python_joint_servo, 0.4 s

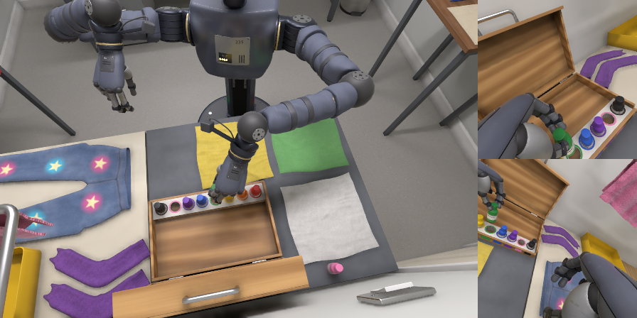R joints 119 60 -73 118 91 -101 57, 440 -240 273, 0 0 -100, 100 0 0, 38, tips 15 20 125, 24 73 125, 6 73 125, -10 40 66, -22 39 59. L joints 106 29 -92 89 79 -61 72, 629 18 157, -1 -38 -93, -100 2 0, 13, tips 15 -32 124, 23 -59 125, 6 -61 126, -10 -43 56, -22 -42 51. Torso joints 518. Base. Camera 852 120 863, -41 -6 -91, -12 99 -1
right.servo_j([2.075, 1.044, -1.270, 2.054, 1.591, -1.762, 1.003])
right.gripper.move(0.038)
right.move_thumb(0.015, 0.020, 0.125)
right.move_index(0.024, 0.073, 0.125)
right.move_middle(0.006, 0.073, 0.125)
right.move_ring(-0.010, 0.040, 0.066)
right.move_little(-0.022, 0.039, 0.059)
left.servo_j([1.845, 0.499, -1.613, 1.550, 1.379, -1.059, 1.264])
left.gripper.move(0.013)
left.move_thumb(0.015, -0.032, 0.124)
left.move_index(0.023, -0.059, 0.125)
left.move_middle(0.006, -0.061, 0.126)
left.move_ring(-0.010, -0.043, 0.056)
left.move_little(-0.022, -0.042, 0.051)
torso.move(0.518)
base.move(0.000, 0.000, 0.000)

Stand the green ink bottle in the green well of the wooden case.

right.move_ring(-0.010, 0.041, 0.066)
left.servo_j([1.810, 0.490, -1.654, 1.569, 1.336, -1.001, 1.292])
left.gripper.move(0.001)
left.move_thumb(0.015, -0.046, 0.120)
left.move_index(0.023, -0.053, 0.123)
left.move_middle(0.006, -0.053, 0.122)
left.move_ring(-0.010, -0.043, 0.055)
left.move_little(-0.021, -0.042, 0.052)
